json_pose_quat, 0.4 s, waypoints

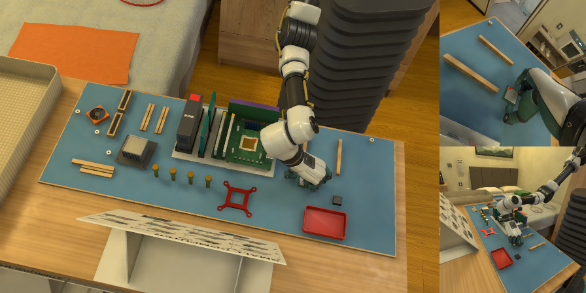R 517 -301 15, 0 0 -100, 30 95 0, 32, tips 16 15 108, 16 79 109, 6 43 74, -10 41 66, -22 39 60. Base. Camera 1094 -679 1113, -54 12 -83, 15 99 5
{"arm": {"position": [0.517, -0.301, 0.015], "rotation": [0.002, 0.152, 0.988, 0.002], "gripper": 0.032, "thumb": [0.016, 0.015, 0.108], "index": [0.016, 0.079, 0.109], "middle": [0.006, 0.043, 0.074], "ring": [-0.010, 0.041, 0.066], "little": [-0.022, 0.039, 0.060]}, "base": [0.000, 0.000, 0.000]}

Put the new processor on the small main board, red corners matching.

{"arm": {"position": [0.517, -0.300, 0.006], "rotation": [0.001, 0.147, 0.989, 0.002], "thumb": [0.015, 0.014, 0.108], "index": [0.015, 0.080, 0.109], "little": [-0.021, 0.039, 0.060]}}
